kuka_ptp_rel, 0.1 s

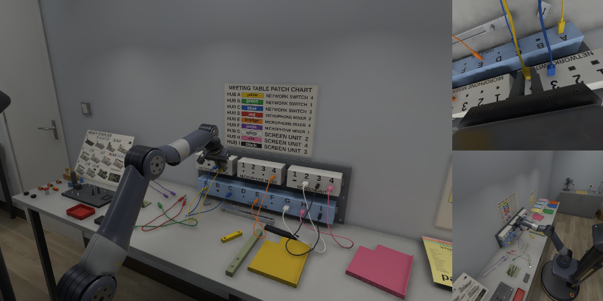R joints 4 45 36 2 68 -2, 747 -37 202, 52 -1 -86, 2 100 1, 15. Torso joints 337. Base. Camera -266 -575 640, 85 43 -29, 45 -89 -1

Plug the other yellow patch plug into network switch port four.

PTP_REL {A1 0.03, A2 0.51, A3 -0.84, A4 0.01, A5 0.34, A6 -0.02}
GRIP(0.0)
